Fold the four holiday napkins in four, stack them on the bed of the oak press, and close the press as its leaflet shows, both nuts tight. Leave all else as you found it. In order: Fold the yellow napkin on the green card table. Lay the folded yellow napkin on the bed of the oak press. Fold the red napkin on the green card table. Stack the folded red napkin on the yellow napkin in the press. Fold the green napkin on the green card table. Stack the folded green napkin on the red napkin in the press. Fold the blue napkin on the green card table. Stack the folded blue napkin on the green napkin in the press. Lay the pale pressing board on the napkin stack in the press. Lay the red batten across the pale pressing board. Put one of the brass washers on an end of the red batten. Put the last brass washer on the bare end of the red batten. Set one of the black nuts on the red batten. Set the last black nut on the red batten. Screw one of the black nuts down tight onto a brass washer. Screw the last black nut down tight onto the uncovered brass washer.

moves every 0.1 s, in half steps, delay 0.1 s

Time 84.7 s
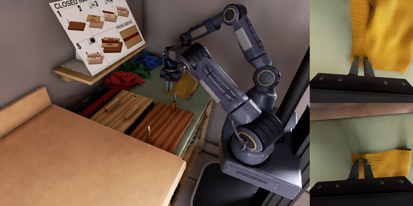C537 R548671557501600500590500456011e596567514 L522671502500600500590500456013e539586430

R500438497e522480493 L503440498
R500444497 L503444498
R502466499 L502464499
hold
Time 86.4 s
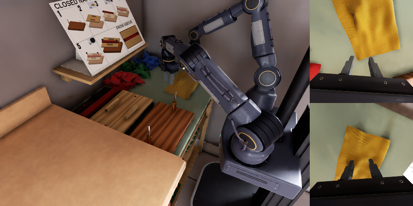C537 R555657537495600504600505501039e614552504 L521658503505600498561495421039e538586429

R519492450504468502500 L496494501501532494500
R518492448504466502506 L497494500502532496506
R518490448502466503500 L497494500500532497500
R515492448502466503500 L497496500500532497500
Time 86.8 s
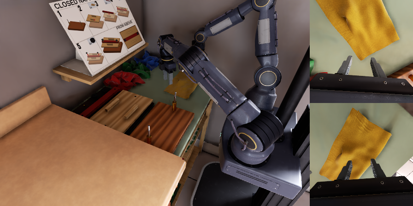C537 R558656526493600505596506526050e621549501 L520657504508600497541494409050e537589431

R504500449503468500500 L502502499502532496500
R489510450504468499500 L506508495502532496500
R481514449506470501500 L508510494502532496500
R482514451506470501500 L509510495503532498500
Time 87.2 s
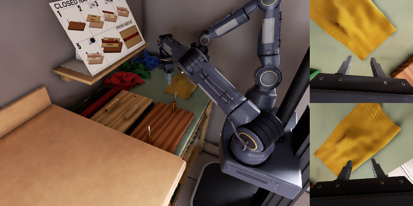C537 R559656516490599505587506549050e624548499 L520658504510599495518493402050e537592432

R481514449503468500500 L509510495505534496500
R482514451503468500500 L508510494504534495500e489512496
R481514449506470501500 L508510494502532496500e489514496
R482514448506470501500 L511510494503532498500
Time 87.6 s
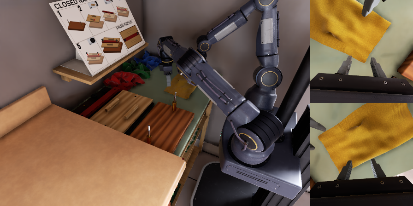C537 R555659506489599506574505567050e620548498 L521660503512599495493496400050e536593431

R481514449504468499500 L511510494503534498500
R482514451504468499500 L508510494504534495500
R481514449506468501500 L508512494504534495500
R484516454504472502500 L508512494503530498500
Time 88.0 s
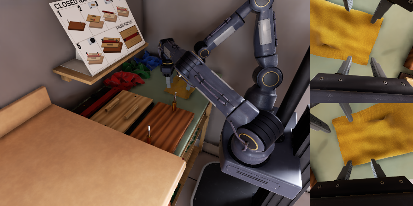C537 R551662496488599507556501583050e613549497 L523663503513599494469498405050e534594431

R490524470501482502500 L508522497502518499500
R496532488 L503532498
R500530497 L502530499
R502518499 L500516497
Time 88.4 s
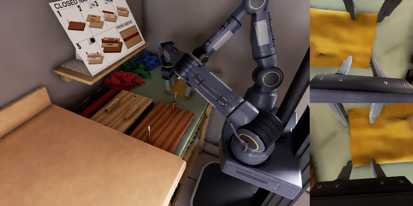C537 R548668489486599507544500590050e607551495 L524668502514599493456500410050e533596431

R502510499 L503510498
R502508499 L500510497
R502506499
hold
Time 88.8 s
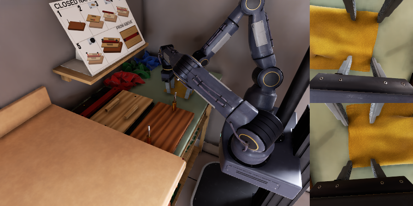C537 R548671489486599506544501590050e604552495 L524671502514599493456500410050e533598431

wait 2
R502500499502500499492 L502502499500500500492
hold
R502500499500500500500
hold
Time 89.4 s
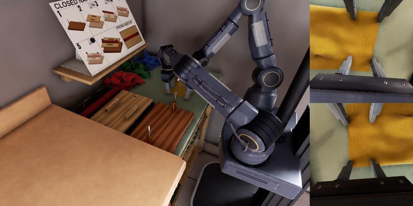C537 R548671489486599507544500590050e604552495 L524671502513599493456500410050e533598431

hold
hold
R500500497500500500494 L500502497500500500494
hold
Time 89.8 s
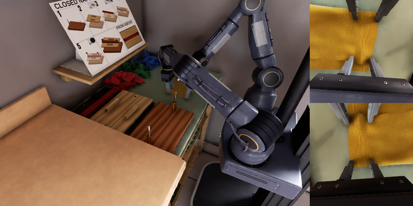C537 R548671489486599507544500590042e604552495 L524671502513599493456500410043e533598431

hold
hold
R502500499500500500494 L502502496500500500494
hold
